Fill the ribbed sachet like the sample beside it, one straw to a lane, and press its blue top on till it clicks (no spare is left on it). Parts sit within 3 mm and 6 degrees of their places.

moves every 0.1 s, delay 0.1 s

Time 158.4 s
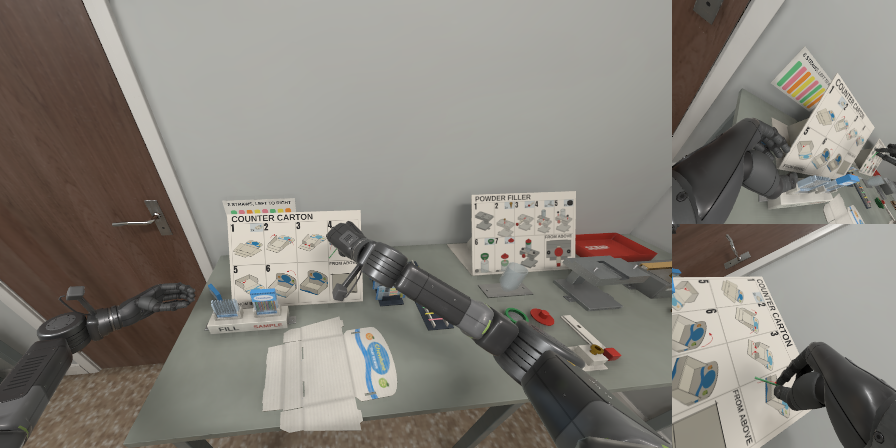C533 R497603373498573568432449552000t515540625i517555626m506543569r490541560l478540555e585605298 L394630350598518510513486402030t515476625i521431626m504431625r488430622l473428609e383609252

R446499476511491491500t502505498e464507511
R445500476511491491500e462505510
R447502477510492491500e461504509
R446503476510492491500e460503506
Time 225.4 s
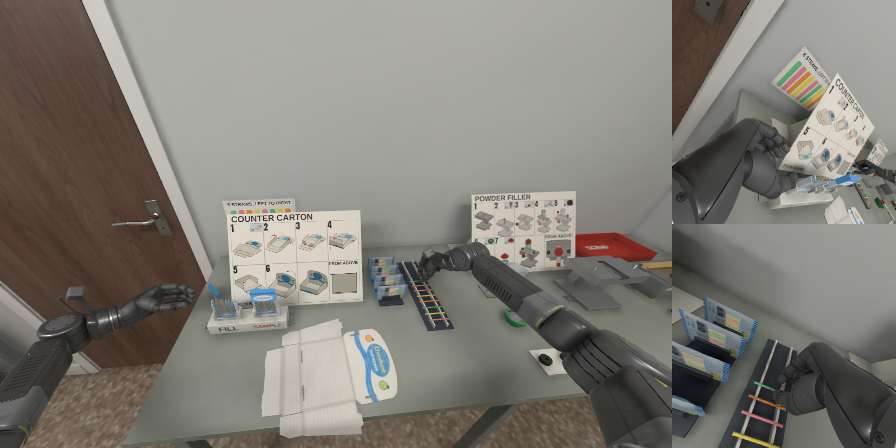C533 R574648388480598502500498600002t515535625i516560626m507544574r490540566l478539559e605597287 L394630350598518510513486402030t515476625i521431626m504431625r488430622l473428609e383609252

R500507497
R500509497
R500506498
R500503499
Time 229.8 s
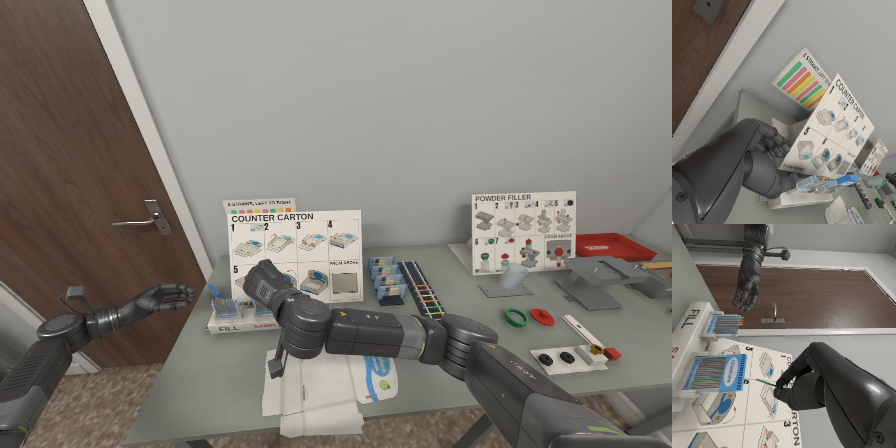C533 R454606345494548587407465513000t515539625i517552626m507544569r490541561l479540555e558608304 L394629350598518510513486402030t515476625i521431626m504431625r488430622l473428609e384609252

R451512494516494488500
R456513496516495487500
R459514498516497488500
R465513501513498490500e465493497
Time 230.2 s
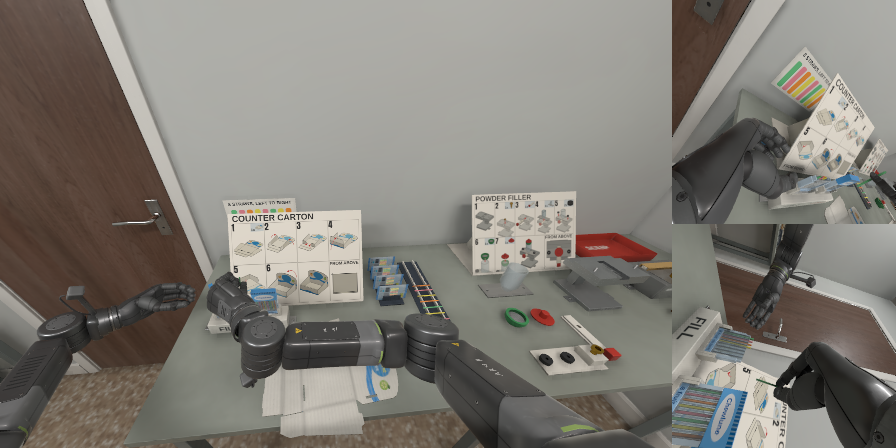C533 R436611344495530595402480501000t515539625i517552626m507544569r490541561l479540555e542607305 L394630350598518510513486402030t515476625i521431626m504431625r488430622l473428609e384609252

R471513503508499493500e470489500
R481510505504499496500e479487503
R489508506e486490502
R495504504e493494501
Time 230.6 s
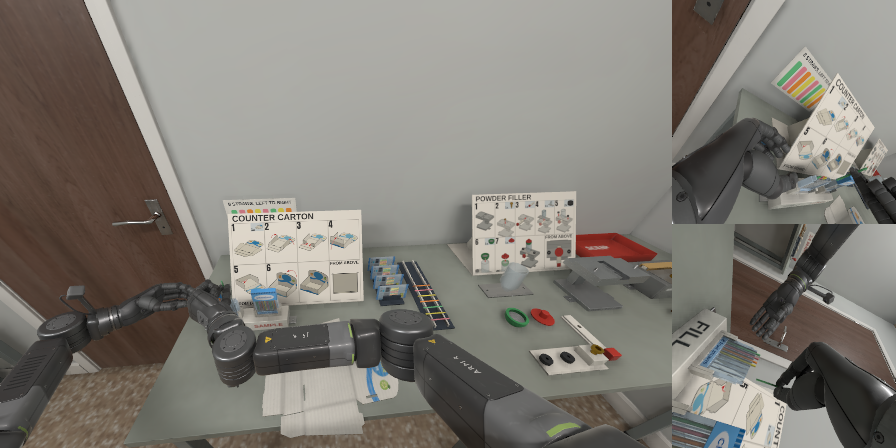C533 R425615346496520598401489498000t515539625i517552626m507544569r490541561l479540555e530604304 L394630350598518510513486402030t515476625i521431626m504431625r488430622l473428609e384609252

R498501502
hold
R501499499
hold
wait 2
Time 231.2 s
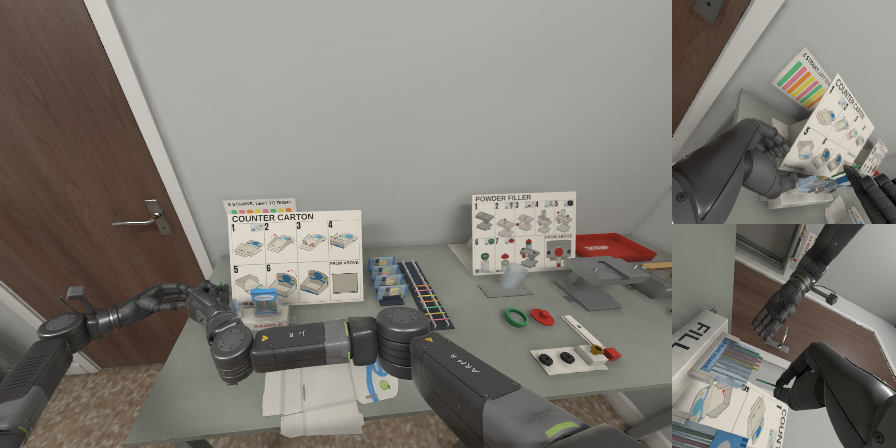C533 R424616347495520598401489497000t515539625i517552626m507544569r490541561l479540555e528603305 L394630350598518510513486402030t515476625i521431626m504431625r488430622l473428609e384609252

hold
R503499499
hold
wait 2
R501500499501500501500
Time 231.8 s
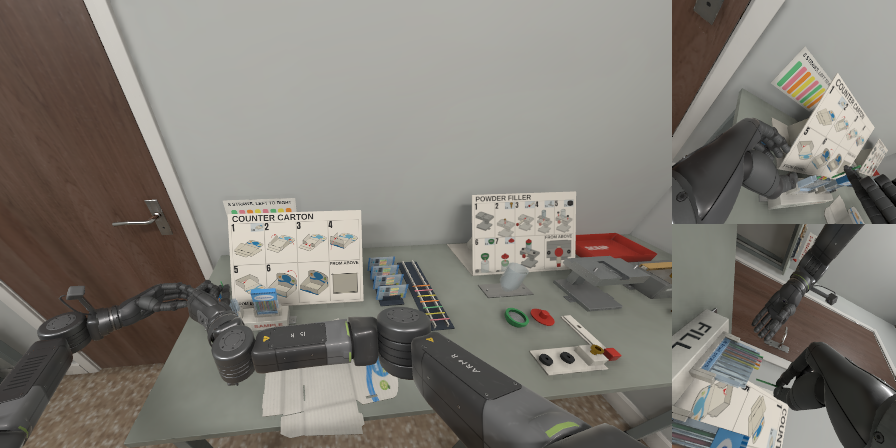C533 R424616347495520598401489497000t515539625i517552626m507544569r490541561l479540555e529603305 L394630350598518510513486402030t515476625i521431626m504431625r488430622l473428609e384609252

R500500499501500503500
R500503498
R501504498
R501506499
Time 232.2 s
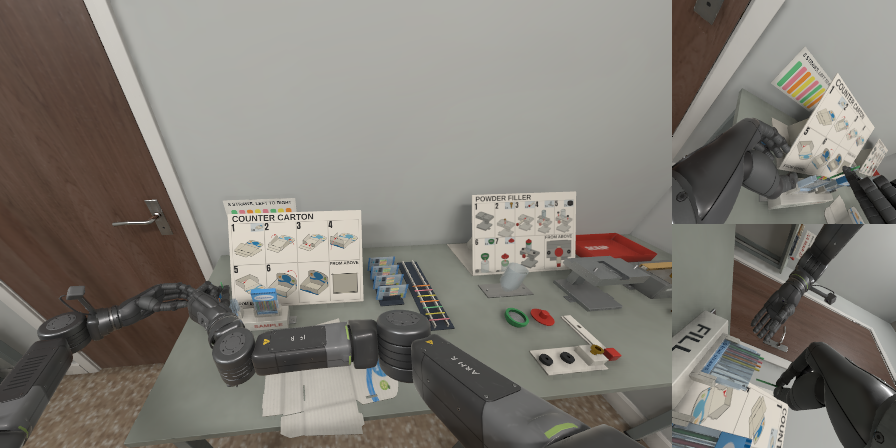C533 R424617347495520598401487497000t515539625i517552626m507544569r490541561l479540555e529604304 L394630350598518510513486402030t515476625i521431626m504431625r488430622l473428609e384609252

R501506500
R501508500
R501510499
R502511499
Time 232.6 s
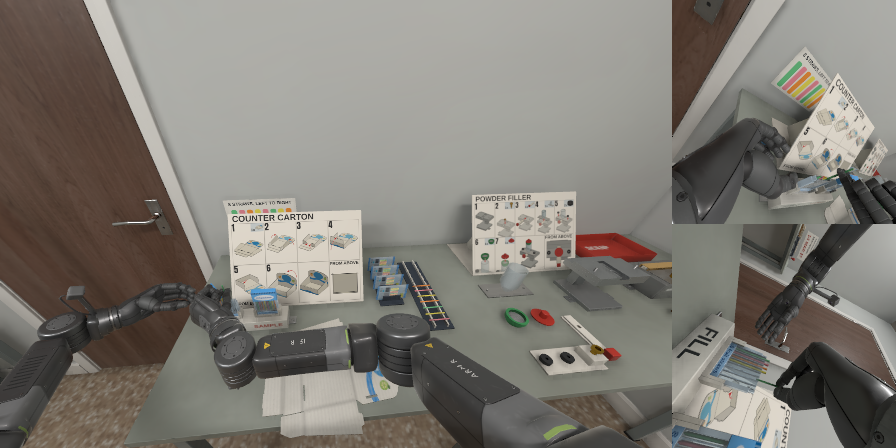C533 R424621347495519598401487497000t515539625i517552626m507544569r490541561l479540555e529605303 L394630350598518510513486402030t515476625i521431626m504431625r488430622l473428609e384609252

R501511499
R502508499
R501504499
hold
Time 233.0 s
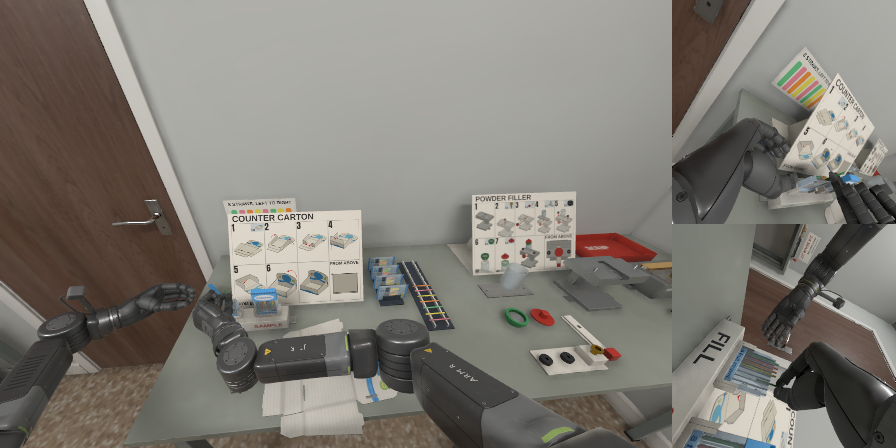C533 R424625347495519598401487497000t515539625i517552626m507544569r490541561l479540555e529607302 L394630350598518510513486402030t515476625i521431626m504431625r488430622l473428609e384609252

hold
hold
Rt501504499i500498500
Rt501500500i500501500
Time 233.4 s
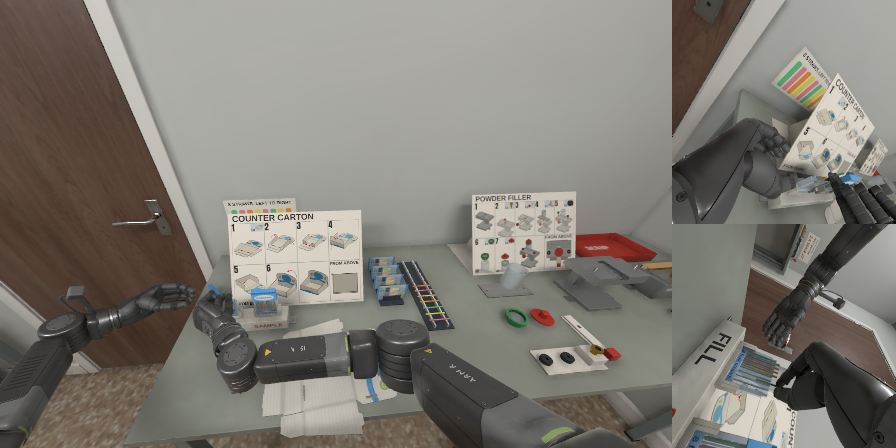C533 R424625347495519598401487497000t515539625i517552626m507544569r490541561l479540555e529608301 L394630350598518510513486402030t515476625i521431626m504431625r488430622l473428609e384609252

Rt500499500
Rt500498500i500501500
Rt500498500i500501500
Rt500497500i500502500
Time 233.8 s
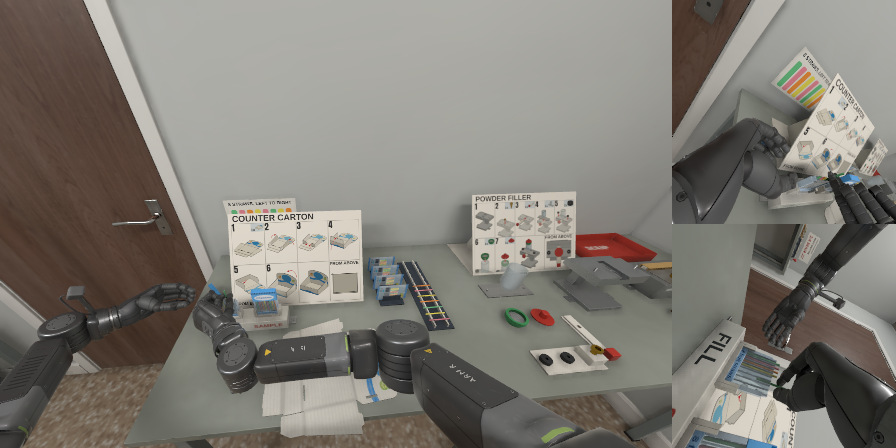C533 R424625347495519598401487497000t515537625i517554626m507544569r490541561l479540555e529608301 L394630350598518510513486402030t515476625i521431626m504431625r488430622l473428609e384609252

Rt500496500i499505500m500500502r500500502l500500502
Rt500498499m500500504l500499502
Rt500500499m500500504r500500502l500499503
Rr500500502
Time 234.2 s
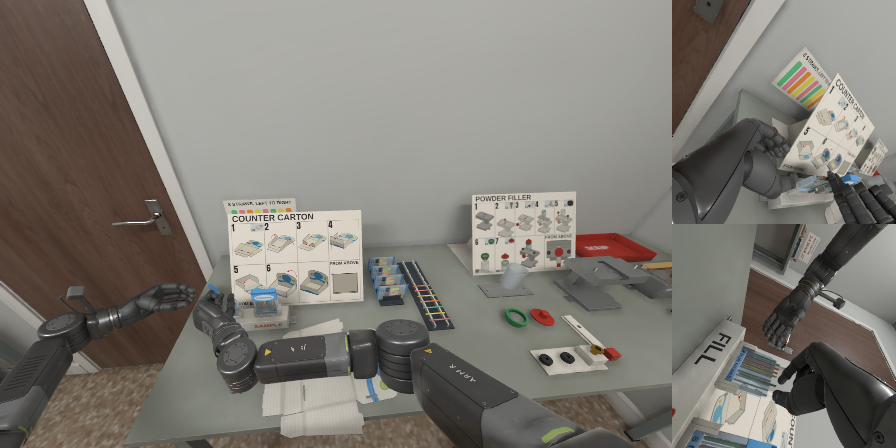C533 R424625347495519598401487497002t515534625i516559626m507544572r490541563l478540557e529608301 L394630350598518510513486402030t515476625i521431626m504431625r488430622l473428609e384609252

Rm500500502r500500502
Ri500499499r500500502l501500501
R503497497500500501500
R505493493499500502500
R510488491495501505500
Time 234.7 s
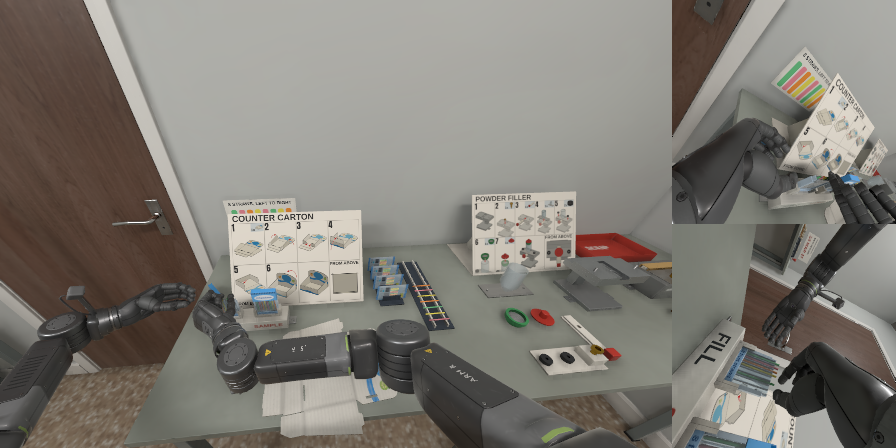C533 R424625346495519598401486497001t515534624i516558625m507544574r490541565l479539559e529608301 L394630350598518510513486402030t515476625i521431626m504431625r488430622l473428609e384609252

R515482492490502510500e513500504
R522479496487503513500
R529476500485504514500
R536476503485506514500
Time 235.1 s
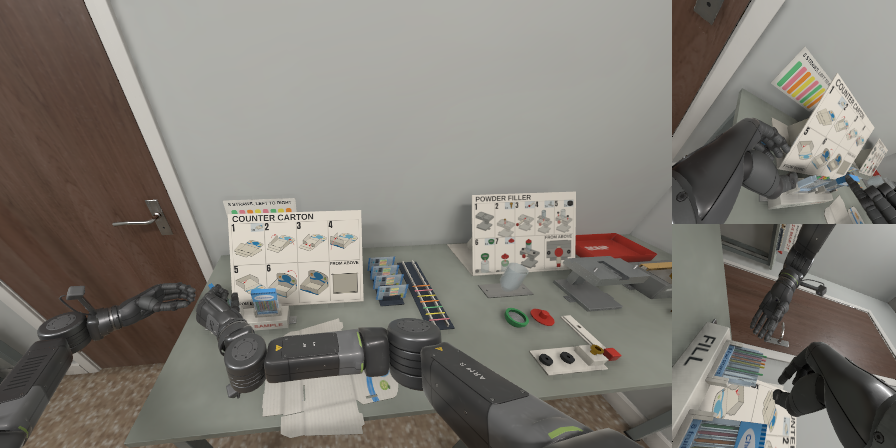C533 R429620344494529595403476501001t515534624i516558625m507544574r490541566l479539559e534608303 L394630350598518510513486402030t515476625i521431626m504431625r488430622l473428609e384609252

R543475506485508514500
R549478508485509513500e533503502
R554480510485510512500e536501502
R557482512485511512500e539500500
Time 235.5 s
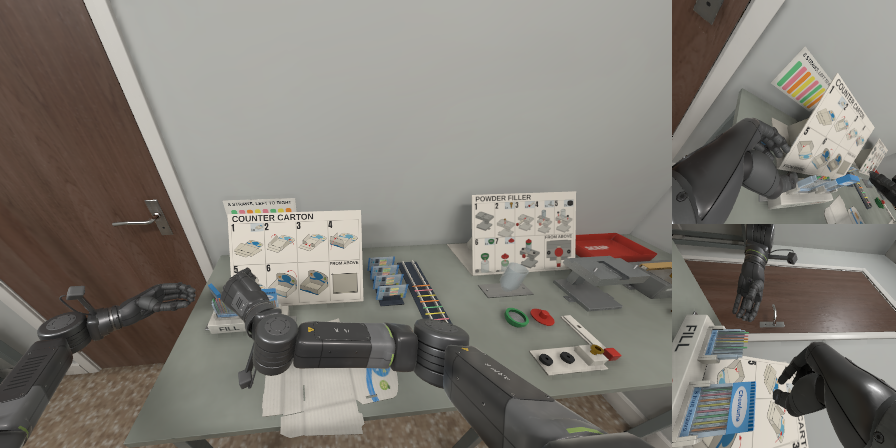C533 R447611346496549587411459519001t515534624i516558625m507544574r490541566l479539559e546610303 L394630350598518510513486402030t515476625i521431626m504431625r488430622l473428609e384609252

R559485513486511512500e541501497
R560489514487511511500e542500494
R561493514487511511500e544500492
R562495515487511511500e545498490
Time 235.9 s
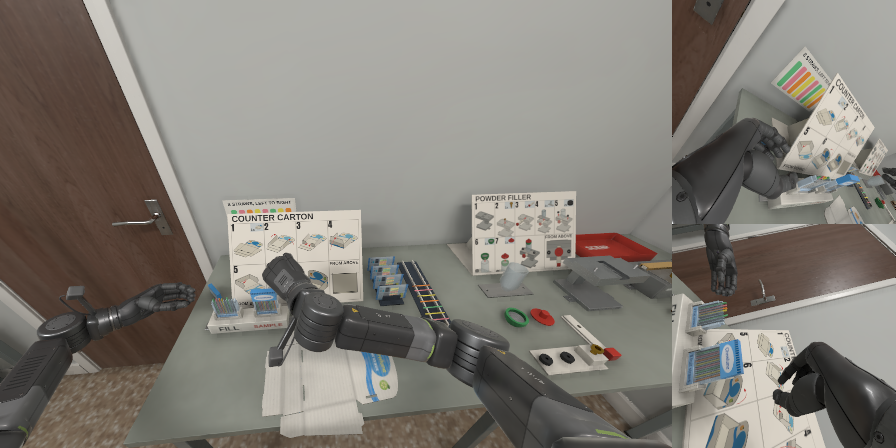C533 R469606351498564577422451539001t515534624i516558625m507544574r490541566l479539559e562610302 L394630350598518510513486402030t515476625i521431626m504431625r488430622l473428609e384609252

R561499515487511511500e546497487
R562501516488511510500e546494485
R562503516487510510500
R562506516487510510500
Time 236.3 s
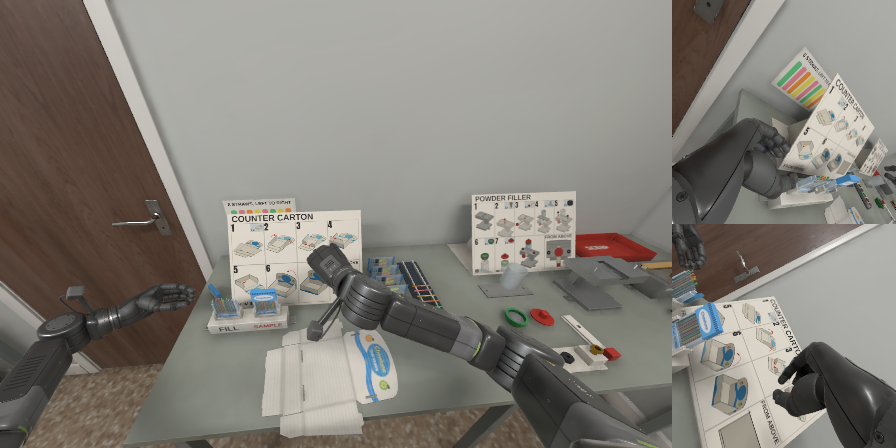C533 R492607356498576565436449557001t515534624i516558625m507544574r490541566l479539559e580609298 L394630350598518510513486402030t515476625i521431626m504431625r488430622l473428609e383609252

R561508517487510511500
R560511517487510510500
R560512518487510510500e540483478
R559513517487510510500e537480479
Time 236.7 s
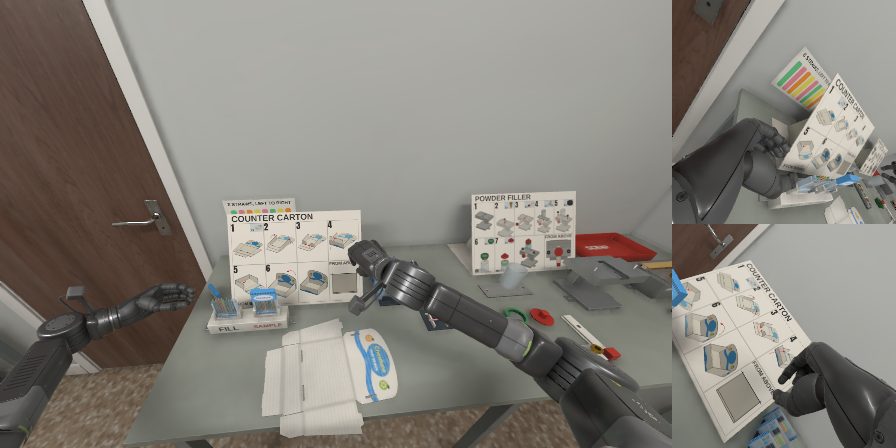C533 R515611362494585552452452573001t515534624i516558625m507544574r490541566l479539559e597605289 L394630350598518510513486402030t515476625i521431626m504431625r488430622l473428609e383609252

R558516518486510510500
R557518518485510509500
R557520519485511509500
R556522519485511508500
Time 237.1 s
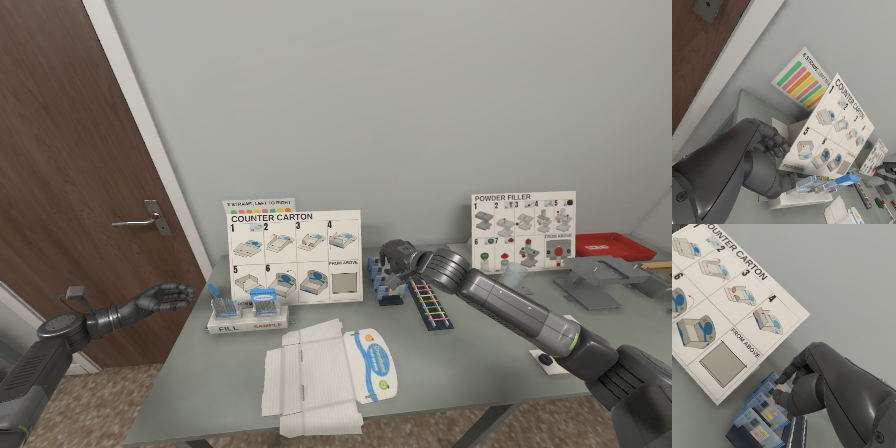C533 R536618368489593536468462587001t515534624i516558625m507544574r490541566l479539559e609598282 L394629350598518510513486402030t515476625i521431626m504431625r488430622l473428609e383609252

R555525519484511508500
R552526520483511507500
R549527520483512506500
R544529518484512505500
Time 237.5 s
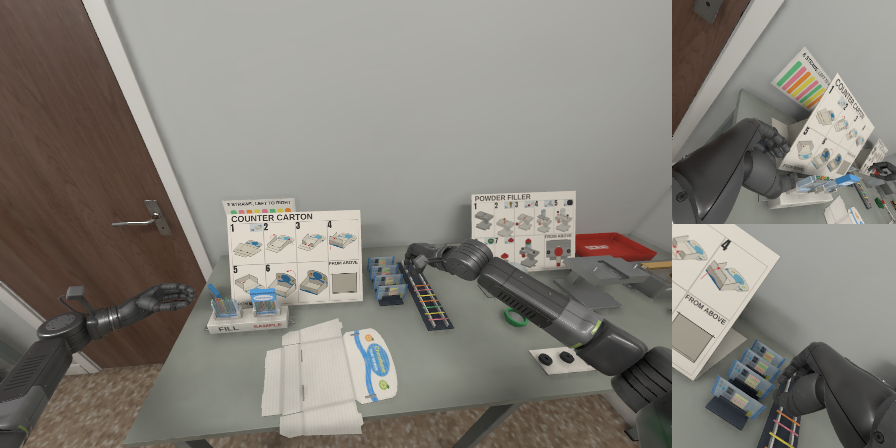C533 R554626374483596520483477596001t515534624i516558625m507544574r490541566l479539559e614593279 L394629350598518510513486402030t515476625i521431626m504431625r488430622l473428609e383609252

R539531516484512503500
R532531514488509501500
R524531511494505500500
R517527507
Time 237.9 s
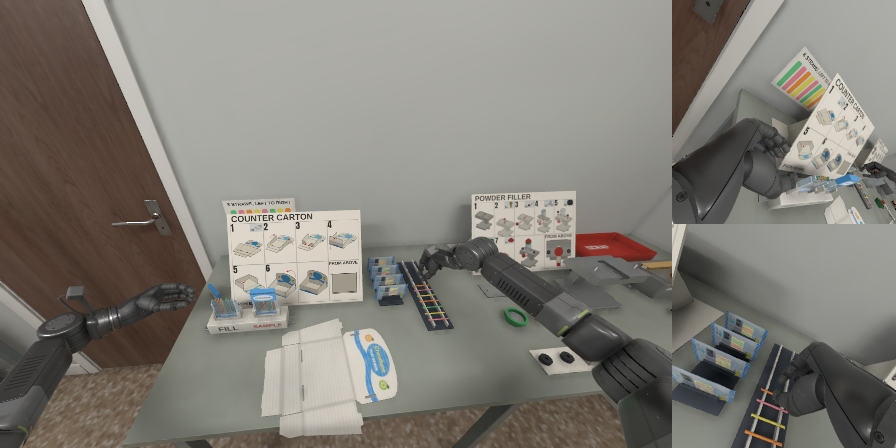C533 R571640381479598502499498600001t515534624i516558625m507544574r490541566l479539559e611594282 L394629350598518510513486402030t515476625i521431626m504431625r488430622l473428609e383609252

R510521502
R504512500
R501506500
hold
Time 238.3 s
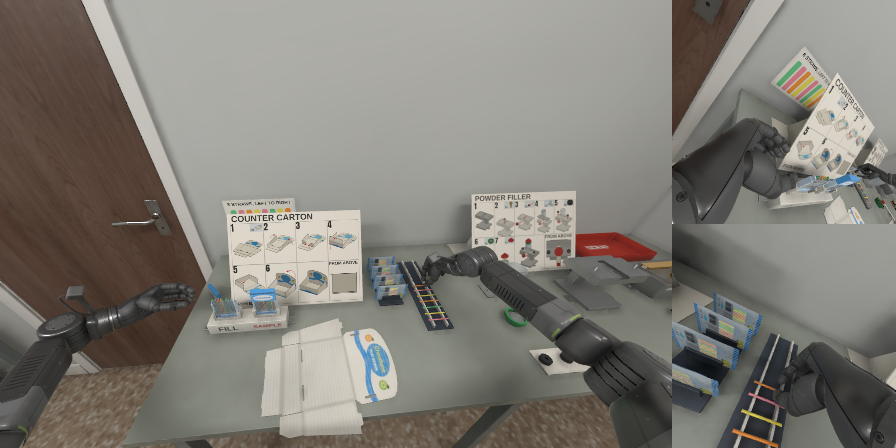C533 R574647382479598502500498600001t515534624i516558625m507544574r490541566l479539559e609597282 L393629350598518510513486402030t515476625i521431626m504431625r488430622l473428609e383609252

R500500500
hold
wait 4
R499499499
hold
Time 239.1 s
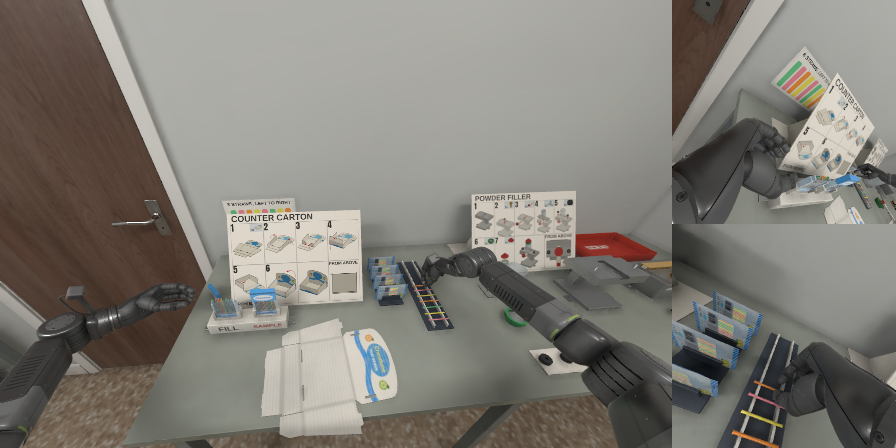C533 R574648383480598502500498600001t515534624i516558625m507544574r490541566l479539559e609597283 L394629350598518510513486402030t515476625i521431626m504431625r488430622l473428609e383609252

hold
R499503498
R499507497499500500500
R499509497
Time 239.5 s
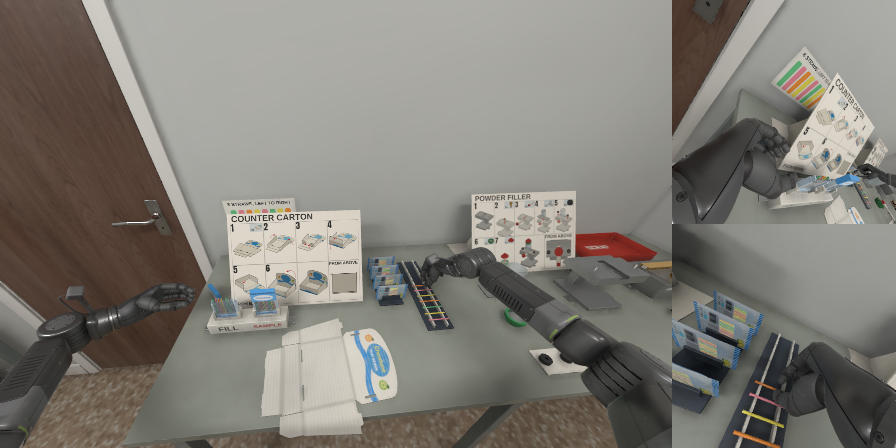C533 R574649382480598502500498600001t515534624i516558625m507544574r490541566l479539559e609597283 L394629350598518510513486402030t515476625i521431626m504431625r488430622l473428609e383609252

R500506499
R500503499
hold
hold
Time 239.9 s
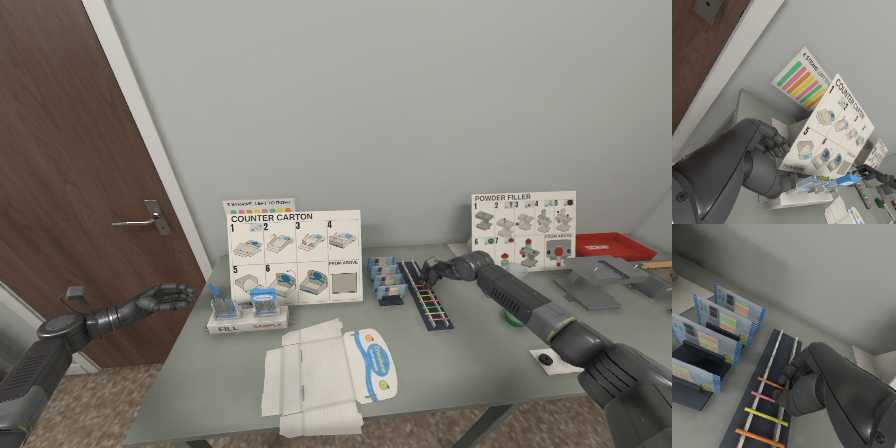C533 R574651382480598501500499600001t515535624i516558625m507544574r490541566l479539559e608598283 L394629350598518510513486402030t515476625i521431626m504431625r488430622l473428609e383609252

Rt500502500i500499500
Rt500504500i500496500
Rt500504500
Rt500504500i501496500
